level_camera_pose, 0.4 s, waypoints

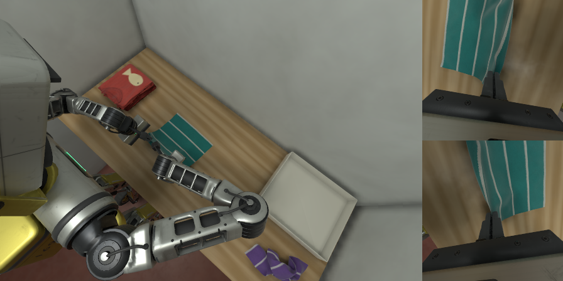R -91 792 180, 5 97 25, 65 -22 73, 2. L -214 792 295, 34 94 2, -65 25 -72, 2. Base. Camera 1653, 7 94 35, 100 -8 0
R477698295505597525565478573002 L446698324534594502435525428002 B500500500

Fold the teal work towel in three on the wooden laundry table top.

R481689299498598517566488574004 L450690328527596494434514427004
